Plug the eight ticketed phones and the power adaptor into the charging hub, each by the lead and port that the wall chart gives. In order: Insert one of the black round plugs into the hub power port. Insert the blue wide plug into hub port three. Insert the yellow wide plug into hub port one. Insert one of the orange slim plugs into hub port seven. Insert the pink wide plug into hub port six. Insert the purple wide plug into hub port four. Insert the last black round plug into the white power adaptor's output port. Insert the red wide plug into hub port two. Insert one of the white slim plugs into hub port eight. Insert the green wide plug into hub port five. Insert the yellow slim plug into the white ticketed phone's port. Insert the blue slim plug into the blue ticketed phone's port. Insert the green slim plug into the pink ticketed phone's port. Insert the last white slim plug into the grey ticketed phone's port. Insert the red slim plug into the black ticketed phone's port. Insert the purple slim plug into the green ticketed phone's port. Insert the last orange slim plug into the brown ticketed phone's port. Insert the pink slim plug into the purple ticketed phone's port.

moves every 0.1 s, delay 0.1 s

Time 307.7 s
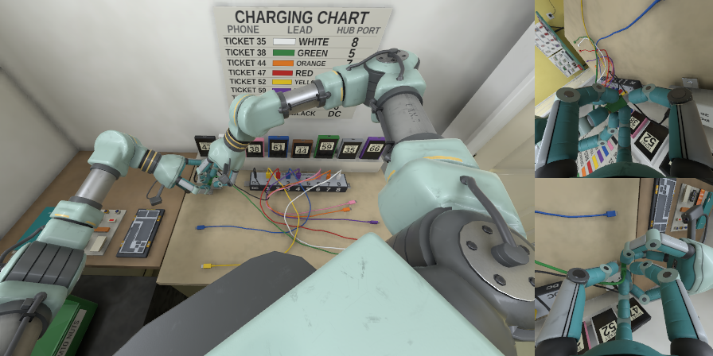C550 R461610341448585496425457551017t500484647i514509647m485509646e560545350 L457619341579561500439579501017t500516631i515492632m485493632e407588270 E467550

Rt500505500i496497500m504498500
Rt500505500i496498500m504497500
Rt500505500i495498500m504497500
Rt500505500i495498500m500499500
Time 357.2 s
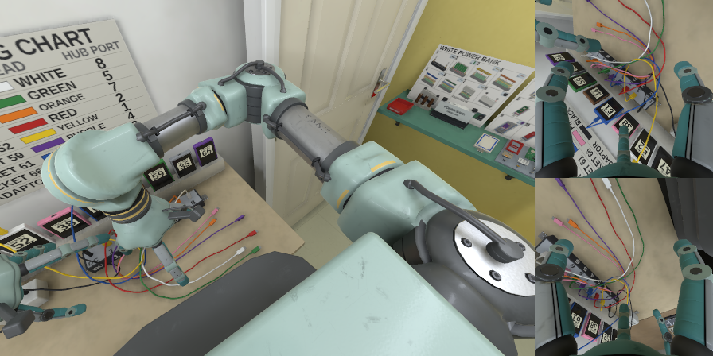C550 R448603290500600500460500408142t500417646i571541647m429541646e497546340 L407602279525579557518554418142t500582647i571459647m429459647e365562181 E467550

B499477424
R501499500 B498479429
L501499500 B498481434
B499483441
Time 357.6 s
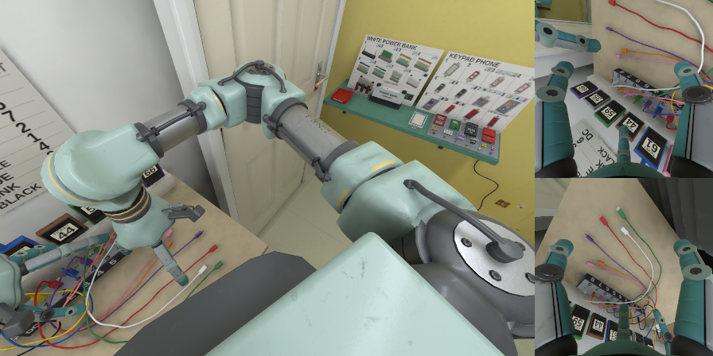C550 R448603290500600500460500408142t500417646i571541647m429541646e497546339 L406602279525579556518554417142t500582647i571459647m429459647e365562181 E467550

B499485448
B499487456
B500490464
B500492473
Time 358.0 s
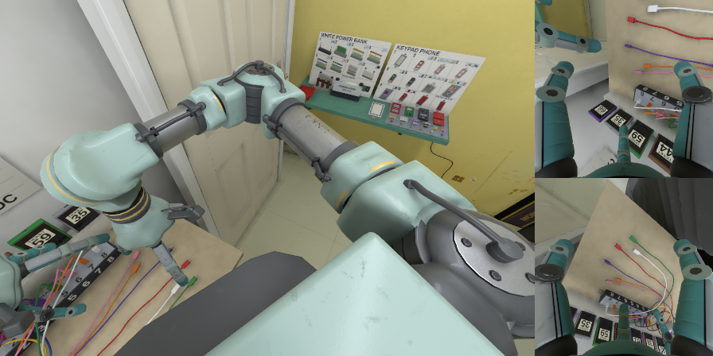C550 R448603290500600500460500408142t500417646i571541647m429541646e496546340 L406602279525579557518554418142t500582647i571459647m429459647e364562181 E467550

B500495483
B500497492
hold
hold
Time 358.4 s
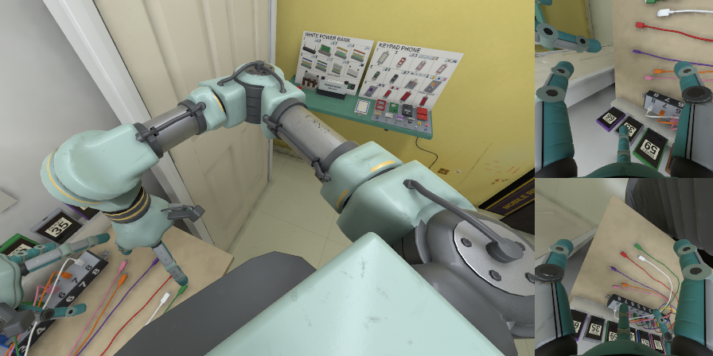C550 R448603290500600500460500408142t500417646i571541647m429541646e496546340 L406602279525579557518554418142t500582647i571459647m429459647e365562181 E467550

hold
hold
hold
hold
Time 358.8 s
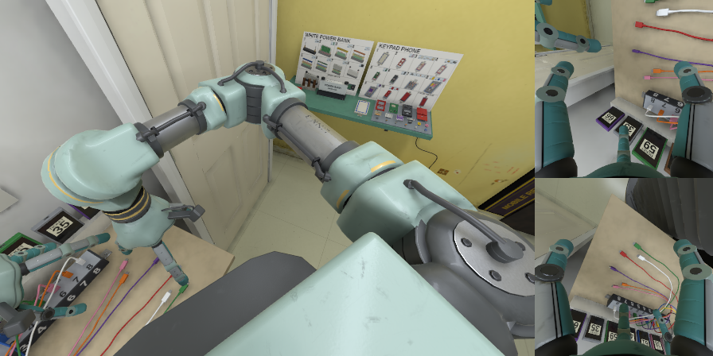C550 R448603290500600500460500408142t500417646i571541647m429541646e497546340 L407602280525579557518554418142t500582647i571459647m429459647e365562182 E467550

E512500
E536500
E569500
E603500
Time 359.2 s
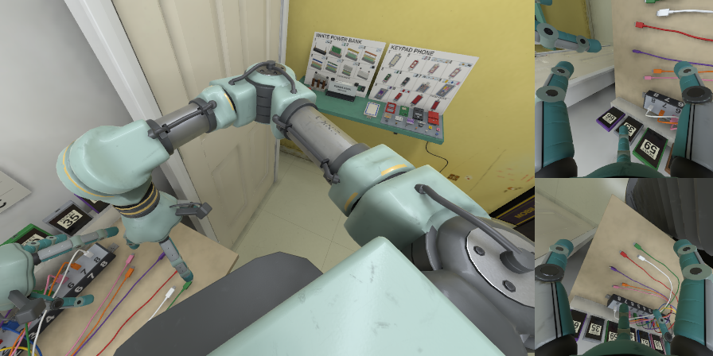C550 R455603295500600500450500413142t500417646i571541647m429541646e509546340 L413602290531579554509554416142t500582647i571459647m429459647e360562197 E474550

E630500
E647500
E651500
E642500
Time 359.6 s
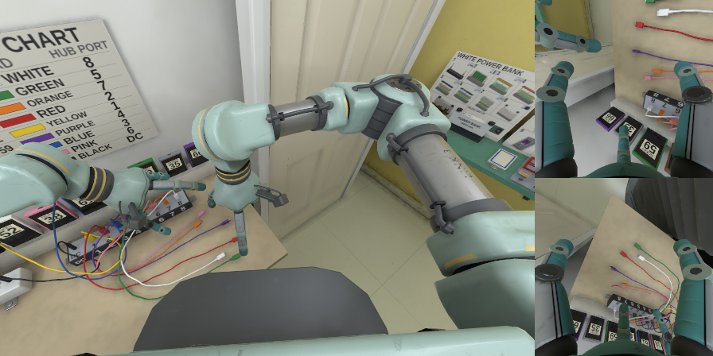C550 R498603309500600500411500454142t500417646i571541647m429541646e568546317 L459602327555579529462554425142t500582647i571459647m429459647e366562277 E506550

E621500
E590500
E554500
hold
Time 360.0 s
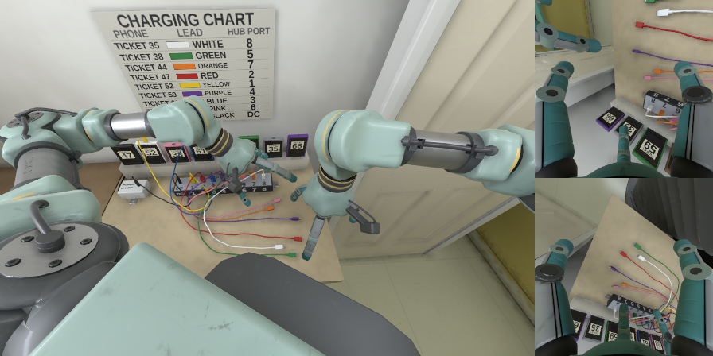C550 R533603302500600500400500496142t500417646i571541647m429541646e599546280 L505602335562579503434554448142t500582647i571459647m429459647e399562329 E531550

hold
hold
hold
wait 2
R497511496500502500500t500507500i496498500m505497500 L501498500500501500500t500494500i495503500m504503500
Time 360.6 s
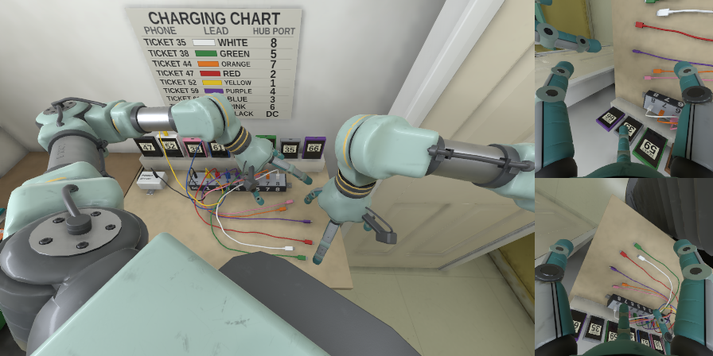C550 R535603301500600500400500499142t500417646i571541647m429541646e601546277 L509602335562579501432554450142t500582647i571459647m429459647e403562333 E533550

R493525494500504500500t500514501i490494500m511494500 L503498502500502500500t500487500i489506500m510506500
R489543492500506500500t500513500i490494500m511494500 Lm510506500
R487551491501507500500t500510500i491495500m510494500e491544503 Lt500491500i491505500m509505500
R487548491501507500500t500506500i491495500m510494500e490543502 Lt500494500i491506500m509505500
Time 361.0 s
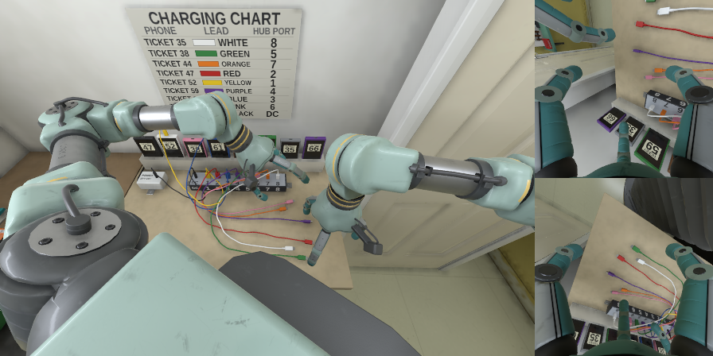C550 R532615299500600500400500505121t500432647i560535647m441534647e599555278 L509602335562579499431554451122t500569647i560465647m440465647e403562333 E533550

R489537492501506500500t500504500i491495500m510494500e492536500 Lt500495500i490506500m510506500
R494521494t500504500i491495500m510494500 Lt500495500i491505500m510506500
R498509496t500506500i491495500m510494500 Lt500494500i490505500m510506500
Rt500508500i491494500m510494500 Lt500493500i490506500m510506500
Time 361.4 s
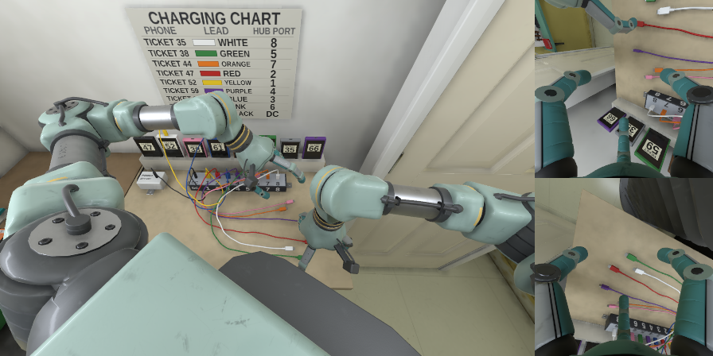C550 R529626297500600500401500511100t500438647i550529647m453527647e596565278 L509602335562579499431554451100t500562647i549472647m452472647e403562333 E533550

Rt500508500i491494500m510494499 Lt500492500i490506500m510506500
Rt500509500i490494498m510494494 Lt500491500i490506500m510506500
Rt500508500i490494494m510494490 Lt500491500i490506500m510506500
Rt500508500i489494490m511494488 Lt500492500i489506500m511506500
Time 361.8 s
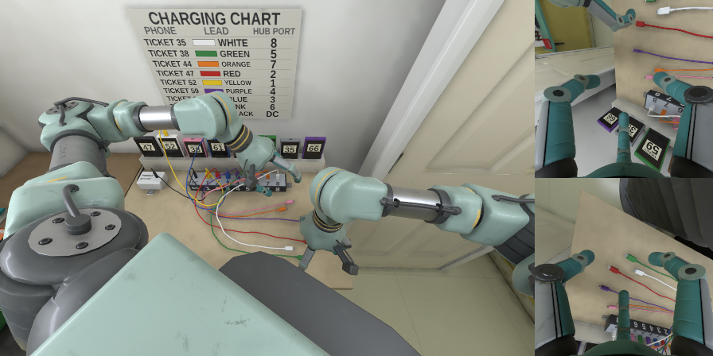C550 R529626297500600500401500510073t500449647i538521645m466520642e596565278 L509602335562579499431554451075t500552647i537479647m463479647e403562333 E533550

Rt500510497i489494488m510494491 Lt500491500i489506500m511506500
Rt500512492i490495491m510494495 Lt500488500i489506500m511506500
Rt500512489i491495495m509495498 Lt500488500i489506500m511506500
Rt500512489i491495498m505497499 Lt500488500i495503500m505503500
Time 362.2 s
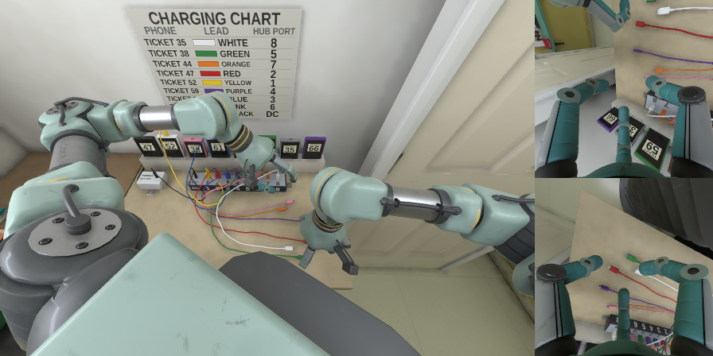C550 R529626297500600500401500510045t500463640i525514633m478513633e596565278 L509602335562579499431554451048t500539647i524486647m476486647e403562333 E533550

Rt500510493i495497500m505497500 Lt500487500i495503500m505503500
Rt500508497i495497500m504498500 Lt500487500
Rt500506499i496497500m504498500 Lt500497499i494504498m506504498
Rt500505500 Lt500500499i499501499m501501499
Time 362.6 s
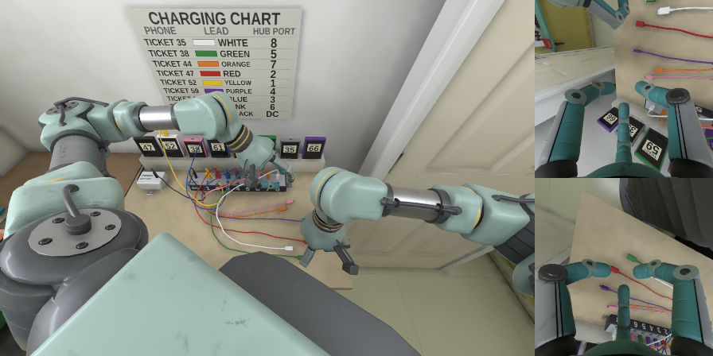C550 R529626298500600500401500510029t500474633i518510633m483510633e596565278 L509602335562579499431554451031t500525647i519489647m481489647e403562333 E533550

Rt500505500 Lt500498500
R500501499t500502499i499500499
R499508499t500504498i496498498m504498498
R498517499t500504500i499500500m500500501
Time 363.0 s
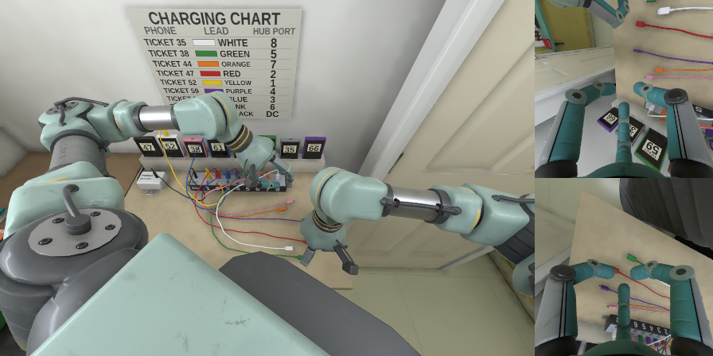C550 R529627298500600500401500510022t500478632i516509632m485509632e596565278 L509602335562579499431554451029t500523647i519489646m481489646e403562333 E533550

R496527499500501500500t500502500i497498499m503498499
R496533499t500504498i494497497m505497497
R496533499t500501500i501501500m499501500
R496530499i503502501e494531493
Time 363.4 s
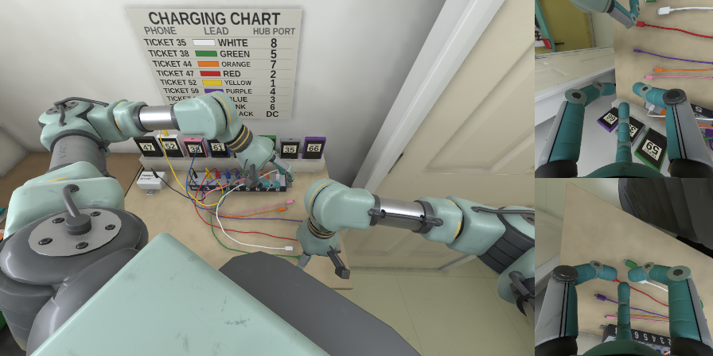C550 R528637298500600500401500511014t500482631i512507630m488507630e594574276 L509602335562579499431554451029t500523647i519489646m481489646e403562333 E533550

R497525499
R499521499500500500500
R500515499
R500510499
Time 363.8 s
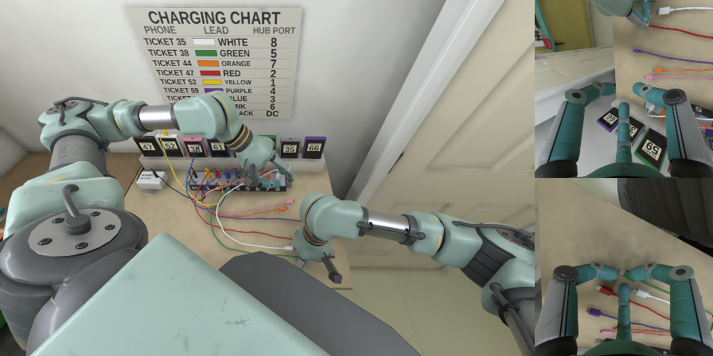C550 R527645298500600500401500511020t500482632i516509632m485509632e593582275 L509601335562579499431554451029t500523647i519489646m481489646e403562333 E533550

R500505499i500500501
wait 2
Rt500501500
Rt500505500i496498500m504497500
hold
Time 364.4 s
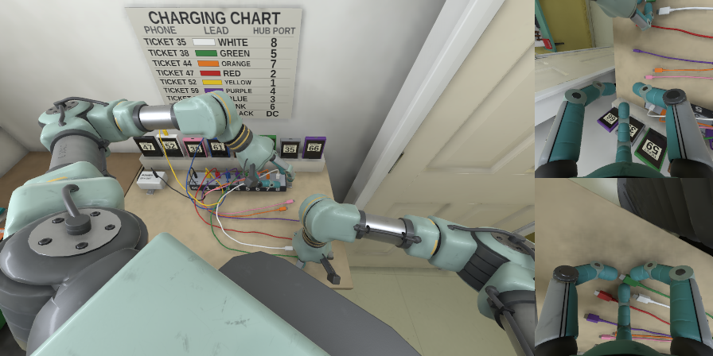C550 R527647298500600500401500511020t500482632i516509633m485509632e592583274 L509601335562579499431554451029t500523647i519489646m481489646e403562333 E533550

Rt500504500i496497500
Rt500504500i498499500
Rt500504500i501500500m500501500
Rt500499500i498499499m502500499
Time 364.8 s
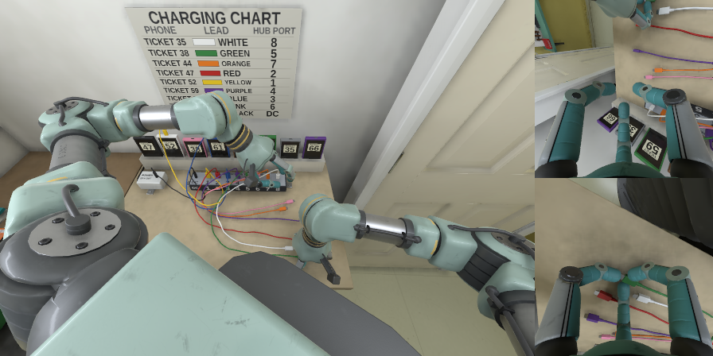C550 R527647298500600500401500511012t500487633i513507633m487507633e593583274 L509601336562579499431554451029t500523647i519489646m481489646e403562333 E533550

Rt500500498i495497497m505498497
R500499498t500501498i494497497m505497497
hold
hold
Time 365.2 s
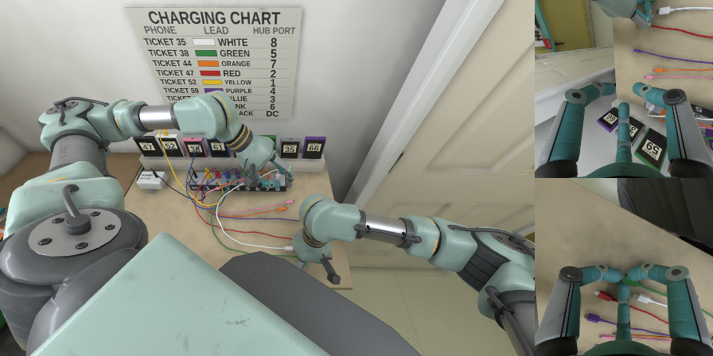C550 R527647298500600500401500511011t500488631i513506633m487507632e593583274 L509601335562579499431554451029t500523647i519489646m481489646e403562333 E533550

Lt500501500i501499501m499499501
R501495498 L504498498m498499501
R501491499500500501500 L507498498i501499500m498499500
R501484502500500502500m506498497 L511499498
R502479508501500505500 L513499499
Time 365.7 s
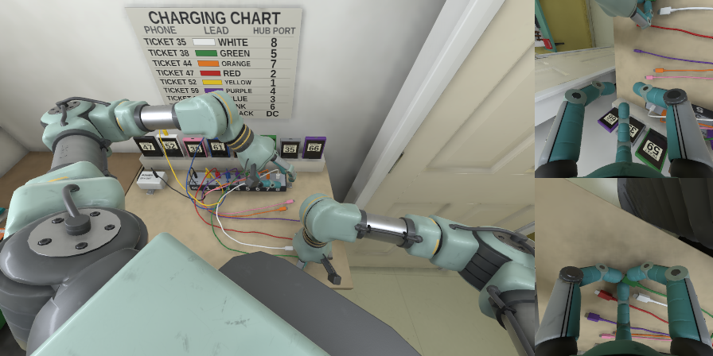C550 R527645298500600500401500511011t500488631i513506633m487506632e593581274 L511601335562579499431554451032t500524647i520488647m479488647e405563335 E533550

R504475519501499512500 L515499498
R507474529501498519500 L516498498
R509475536502498524500 L516499497
R510477538502498526500e515520478 L516499498500500501500
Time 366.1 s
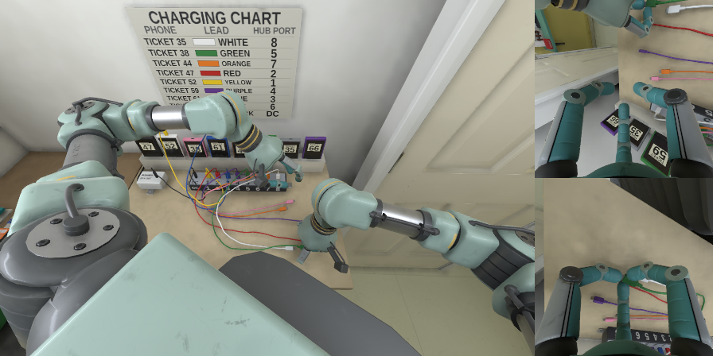C550 R528637305484599500402484510011t500488631i513506633m487506633e600581270 L516601335562579499431554451032t500524647i521488646m479488646e411565338 E533550

R510478539503498526500 L516499498
R509479539503497526500 L515498498
R509479540503497526500 L515498498
R508480539503497527500 L515498498
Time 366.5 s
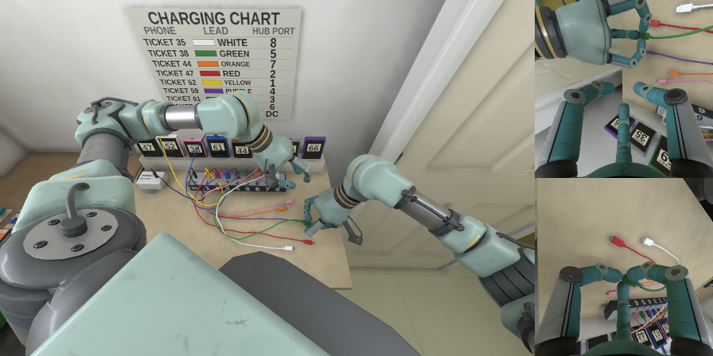C550 R530630320455589501411455506011t500488631i513506633m487506633e601587265 L521602335561579499431553451032t500524647i521488646m479488646e416566341 E533550

R509480539503498527500 L515499498
R508481537503498526500 L515499498
R507483532502498522500 L513499498
R505487524502498517500 L510498498
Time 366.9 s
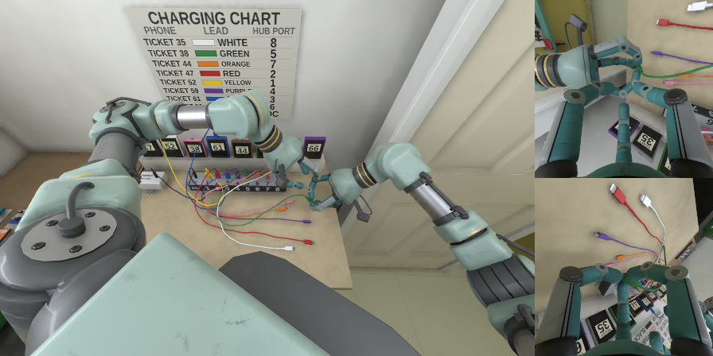C550 R532623334429570501430429503011t500488631i513506633m487506633e596590267 L526602335561579499431553451032t500524647i521488646m479488646e422567343 E533550

R503491513
R501495505501500504500 L502498498
hold
L501499498
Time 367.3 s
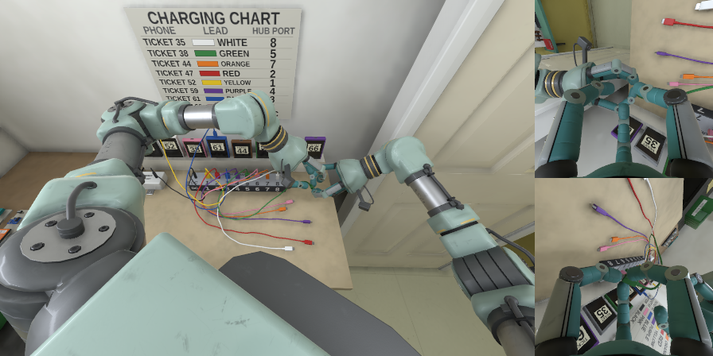C550 R533620339421561501439421501011t500488631i513506633m487506633e594590269 L528602335561579499431553451032t500524647i521488646m479488646e423567343 E533550

hold
hold
hold
Rt500501500i494499496m506499496
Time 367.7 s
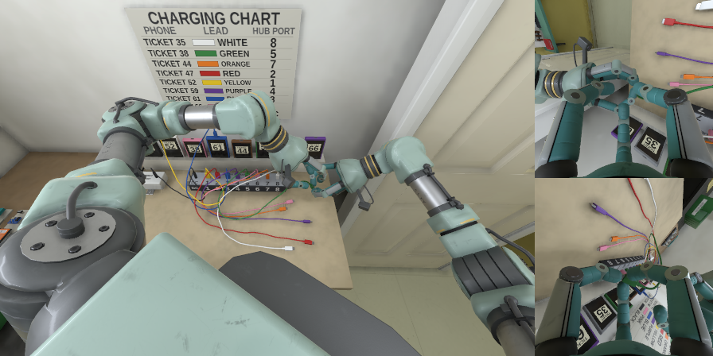C550 R533620339421561501439421501011t500488631i513506633m487506633e594590269 L528602335561579499431553451032t500524647i521488646m479488646e424568343 E533550

hold
hold
L500505501501500502500t500498500i499501500m501500500
R501499498 L500511504502499504500t500495498i495503498m505503498
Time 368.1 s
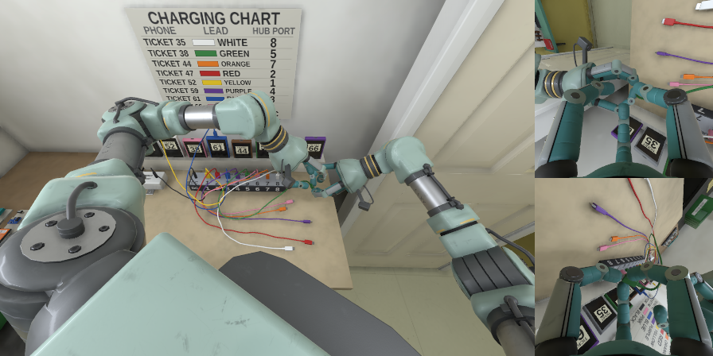C550 R533620339421561501439421501011t500488632i513506633m487506632e594590269 L528602335561579499431553451032t500524647i520488646m479488646e424568344 E533550

L500515506502499506500t500497500i498502500m502501500
L500515506502498506500t500498499i498501499m502501499
L501516505t500496498i495503498m505503498
L502516503t500499500i500500501m500500501
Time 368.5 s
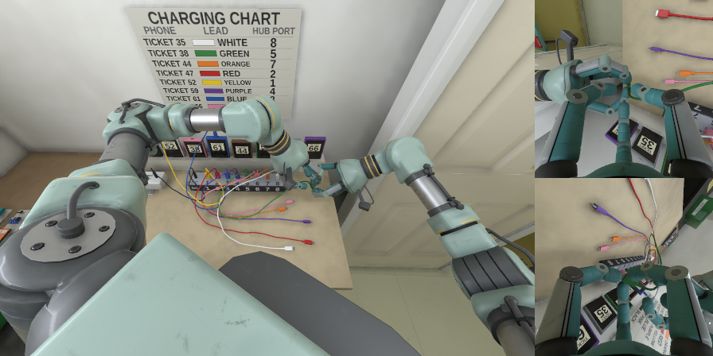C550 R533620339421561501439421501011t500488632i513506633m487506632e594590269 L528608338556583502428549451024t500519645i517490645m482490645e426569344 E533550

L504514502t500497499i497502499m503502499
L505510500t500497500i497502499m503502499
R500498498 L504505499t500502501i502499501m499499501
Li503498502
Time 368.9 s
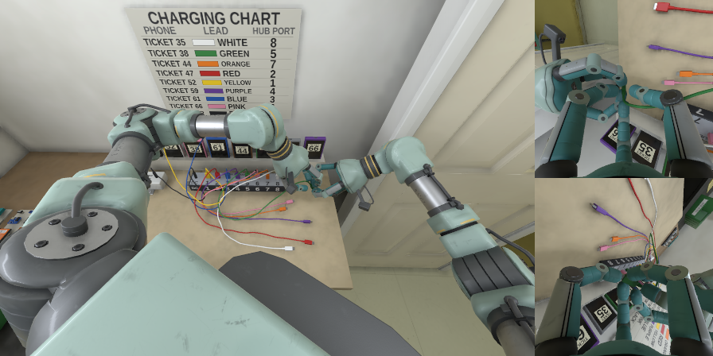C550 R533620339421561501439421501011t500488632i513506633m487506632e594590269 L529612339555583502428549451018t500517645i514492645m485491645e427572344 E533550

L501500498m497498502
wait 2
Li499500500
Rt499500500m507500497 Lt500496500i496503500m504502500
hold
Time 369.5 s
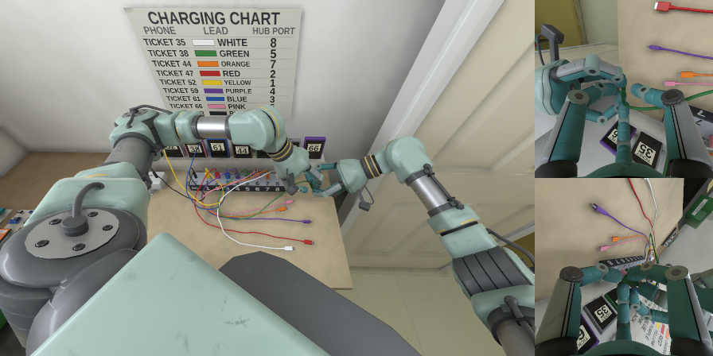C550 R533620339421561501439421501011t500488632i513506632m487506632e594590269 L529613339555583502428549451024t500520646i517490647m483490646e427572344 E533550

Lt500496500i496503500m504502500
Lt500496500i495502500m504502500
Rt500501499i495498497m505498497 Lt500496500i495502500m504502500
Lt500496500i495502500m504503500
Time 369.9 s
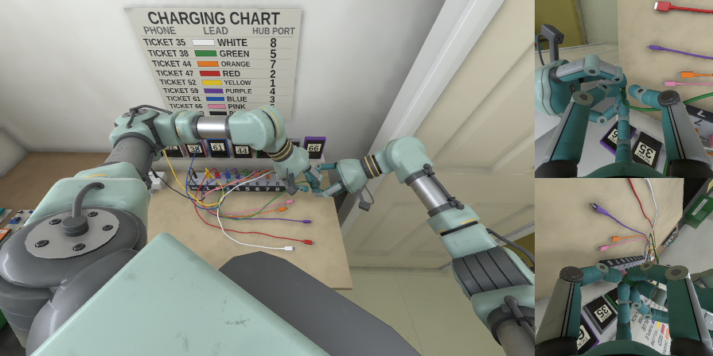C550 R533620339421561501439421501011t500488632i513506632m488507632e594590269 L529613339555583502428549451013t500515646i512493647m487492646e427572344 E533550

Lt500496500i495503500m504503500
Lt500496500i495503500m504503500
Lt500496500i499501499m504503500
Ri495499497 Lt500495500i500500499m500500499
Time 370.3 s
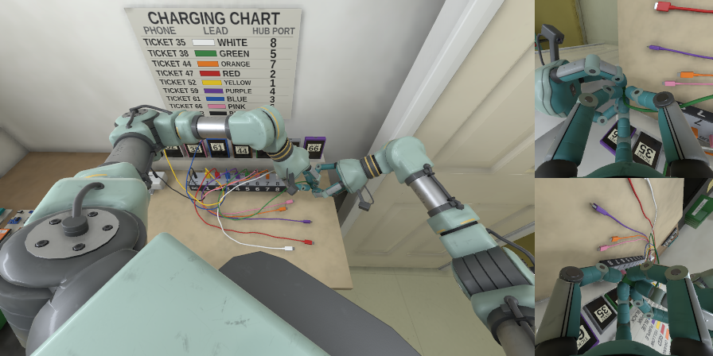C550 R533620339421561501439421501011t500488632i513505632m488506632e594590269 L529613339555583502428549451004t500510647i508495648m491495647e427572344 E533550

Lt500496498i493504496m506503497
Lt500495497i489506495m509505495
Lt500495496i488507494m510505495
Lt500495497i490506495m508504496
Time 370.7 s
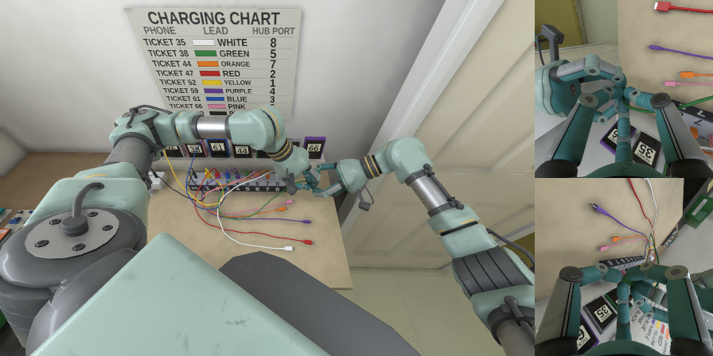C550 R533620339421561501439421501011t500488632i513505632m487506632e594590269 L529613339555583502428549451001t500509646i507495647m493496646e427572344 E533550

Lt500494497i489506494m509504495
Lt500493496i488507493m510505494
Rt500501500i498500499m502500499 Lt500492496i487508492m511505494
Rt500499500i501500500m499500500 Lm512506494
Rt500498500i502501500m498501500
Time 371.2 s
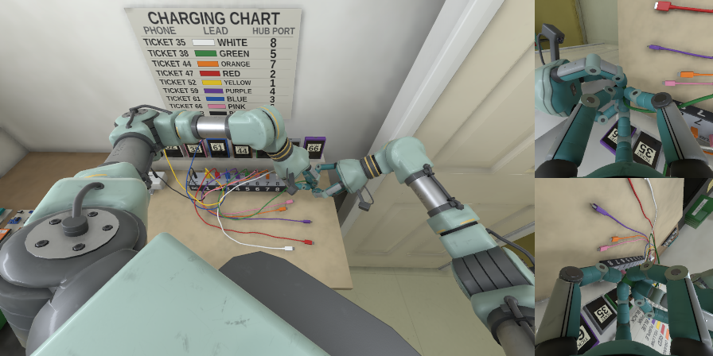C550 R533620339421561501439421501011t500487632i513506632m487506632e594590269 L529613339555583502428549451000t500509646i507496647m493497646e427572344 E533550

Rt500497500i503502500m497502500 Li487508492m512506493
Rt500496500i503502500m496502500
Rt500496500i503502500m496502500
Rt500497500i502502500m498502500
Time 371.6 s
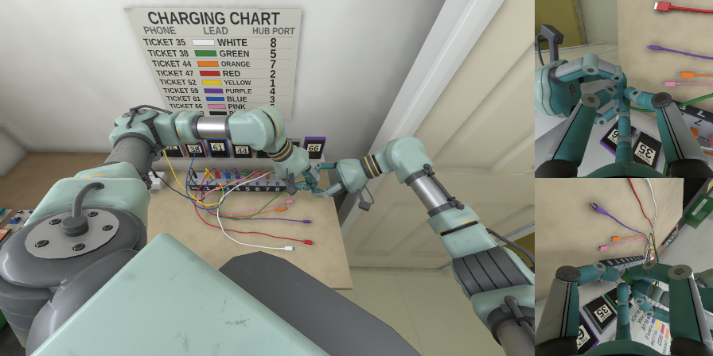C550 R533620339421561501439421501019t500483632i517507632m484508632e594590269 L529613339555583502428549451000t500509646i507497647m493497646e427572344 E533550

Rt500498500i501502500
hold
Rt500499501i500501500m500501500
R502497498
R505495498
R511494498 L497495500500499501500
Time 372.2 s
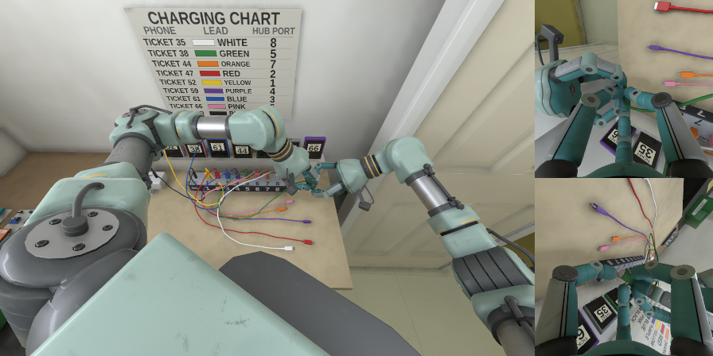C550 R534620339421561501439421501023t500481633i517509633m483509632e594589269 L529613339555583502428549451000t500509646i507497647m493497646e427572344 E533550

R518494498 L491491502499496502500
R523496498 L480481506497491503500
R523497498 L468472510495485504500
R516498496500500499500 L459464513494481506500
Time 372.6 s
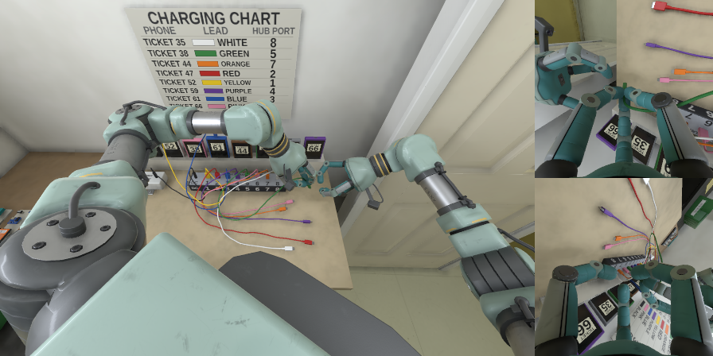C550 R540618339421561501439421501023t500481633i517509633m483510632e597588268 L523608341553585505432545443000t500509646i507497647m493497646e423567343 E533550

R506498495500500498500 L455461515494479507500
R497499490500500494500 L454460515494479507500t500491495i485508491
R491501485500500490500 L454460515494479506500t500489494i484509490m513506491
R487501480500500486500 L454460515493479506500t500488493i482509488m515507490
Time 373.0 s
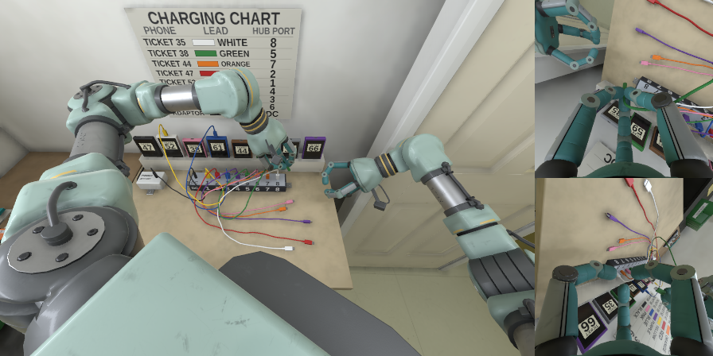C550 R541619337425566501434425501023t500481633i517509633m483510632e599587267 L507595347544589510445536424000t500509646i507497647m493498646e412555340 E533550

R486502478500500485500 L455460516493479507500i482510488m516508489
R486502478500500485500 L454463517493479507500
R486502479500500485500 L452467520493478507500
R486502479500500485500 L450475524493478507500
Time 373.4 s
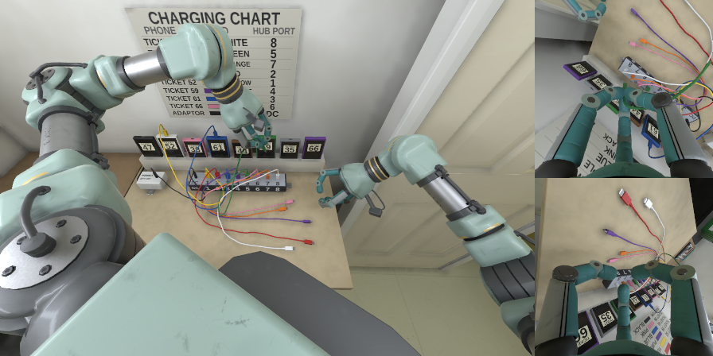C550 R537620330438579501421438501023t500481633i517509633m483510632e602585266 L490582354534593513465525410000t500509646i507497647m493497646e403546335 E533550

R486501479500500485500 L449484528494478507500
R486502478499500485500 L449492530494479508500
R486502478499500485500 L449496531494479507500
R486502479499500485500 L449498532493479507500
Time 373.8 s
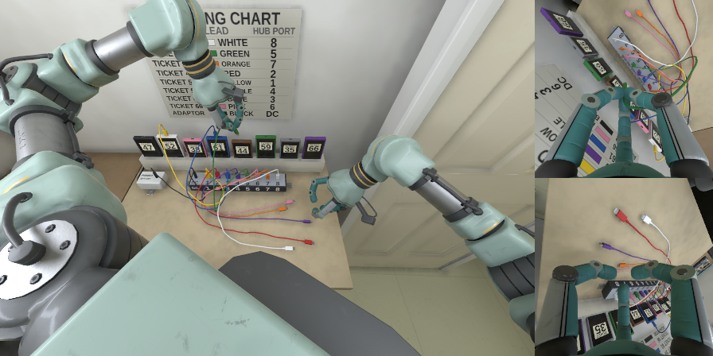C550 R532622323454589501411454502023t500481633i517509633m483510632e603581268 L472578364523597512488515402000t500509646i507497647m493497646e398544330 E533550

R485502479500499485500 L449498533494479507500
R485502479500499485500 L449498533494479507500
R485502478500500485500e486484517 L448498533494479507500
R486503478500500485500e483484518 L449501532494478507500
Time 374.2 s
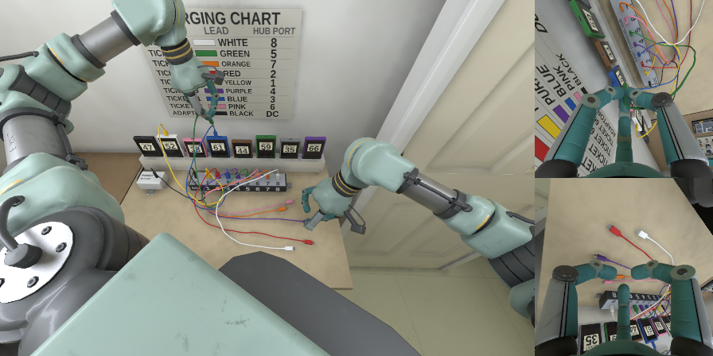C550 R528623316471596501404471502023t500481633i517509633m483510632e600575272 L453578376513599509513507401000t500509646i507497647m493497646e395544328 E533550

R485503478499500485500e481482519 L450506531494478508500
R486503479499500485500e477479521 L459519526494479507500
R486502479499500485500e475478521 L471536518495482507500
R487502481500500486500 L483544509496486505500
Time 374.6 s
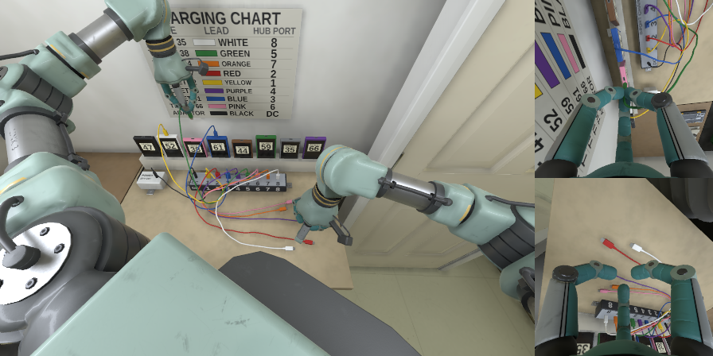C550 R523625309489599500401489502023t500481633i517509633m483510632e593568279 L438585386503600502537501407000t500508646i507497647m493497646e397545329 E533550

R489501484500500489500 L491541503498491504500
R494501489500500492500 L496527500499494502500
R497500493
L501502498
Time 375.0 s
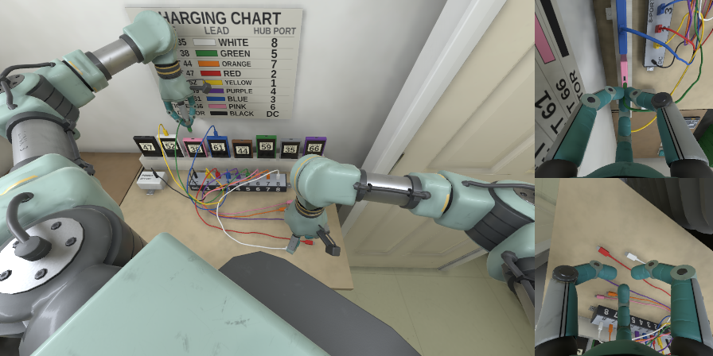C550 R521626305500600500400500502023t500481633i517509633m483510632e588563283 L435597387500600500546500411000t500508646i507497647m493497646e397547329 E533550

L501498498501500500500
L501498498
hold
hold
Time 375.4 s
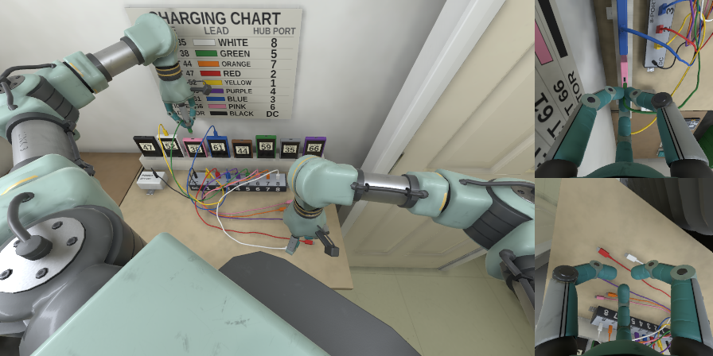C550 R520626305500600500400500502023t500481633i517509633m483510632e587563283 L435597387500600501546501411000t500508646i507497647m493497646e396547329 E533550

hold
hold
L501497498
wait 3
L500499498
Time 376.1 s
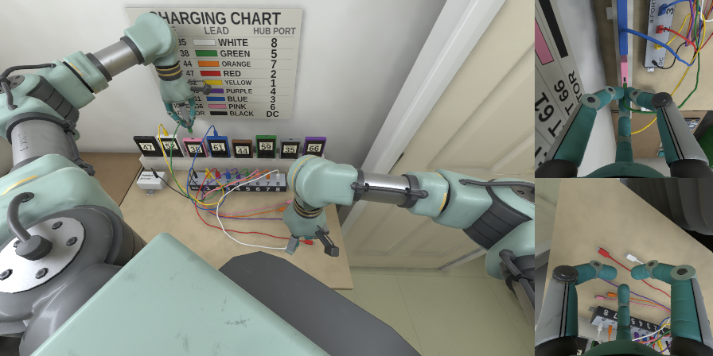C550 R520626305500600500400500502023t500481633i517509633m483510632e587563283 L435596387500600501546501411000t500508646i507497647m493497646e396547329 E533550

L500503498502498501500
L499507497503497502500
L499509497504496503500
L499509497503496503500
L500507498
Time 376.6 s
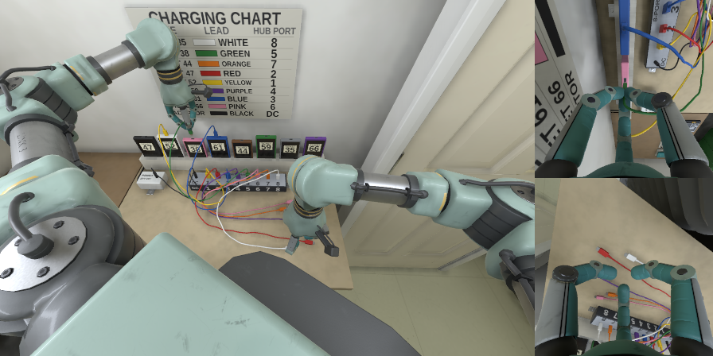C550 R520626305500600500400500502023t500481633i517509633m483510632e587563283 L435599387497600504548505413000t500508646i507497647m493497646e395548328 E533550

L500506498
L500505498
L500505498
L500504498
